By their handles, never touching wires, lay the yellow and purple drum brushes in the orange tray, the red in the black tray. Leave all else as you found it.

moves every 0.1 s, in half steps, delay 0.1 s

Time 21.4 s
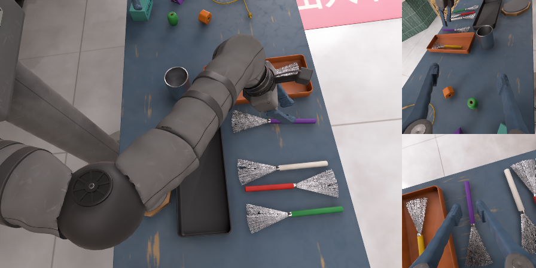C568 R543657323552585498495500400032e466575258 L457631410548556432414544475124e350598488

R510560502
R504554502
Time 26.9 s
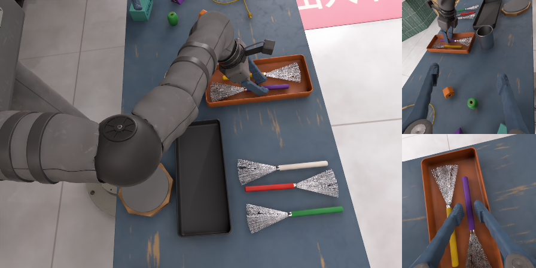C568 R530665350552586501502500400024e468580276 L457631410548556432414544475124e350598488

R504408454
R507422424500500502500
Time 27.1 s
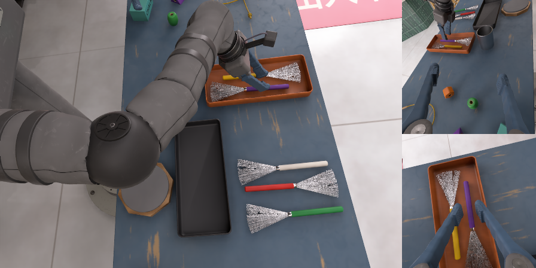C568 R530657350552585501502500400028e469575275 L457631410548556432414544475124e350598488

R510448396500498504500
R512474379
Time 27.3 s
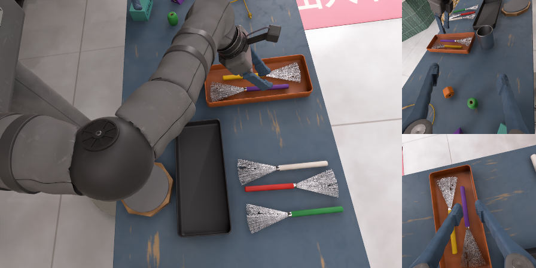C568 R531650344552585501502500400028e468570269 L457631410548556432414544475124e350598488

R513492371500498504500
R513498369500498504500
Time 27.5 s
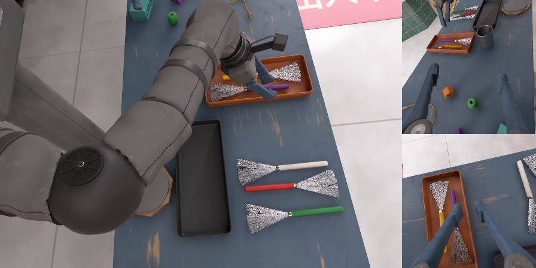C568 R531647334551586501503500400028e466568260 L457631410548556432414544475124e350598488

R513500369500498504500
R513502369500498504500e459492405
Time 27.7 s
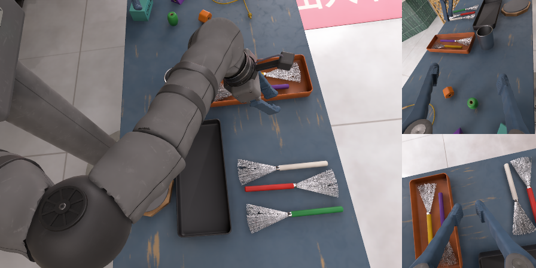C568 R532647323550586502503500400028e463568250 L457631410548556432414544475124e350598488

R513506369500498504500
R513510371498498504500
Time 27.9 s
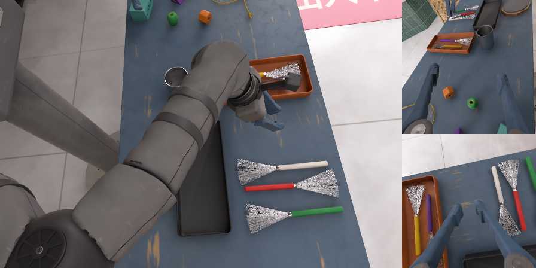C568 R533647312549587502504500400028e460568242 L457631410548556432414544475124e350598488

R512518379
R510526390500498504500
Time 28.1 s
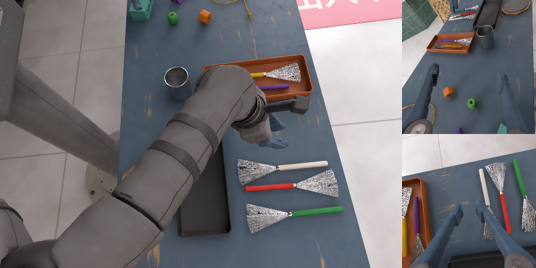C568 R534647301548588502505500400028e456567234 L457631410548556432414544475124e350598488

R509532408
R509534422
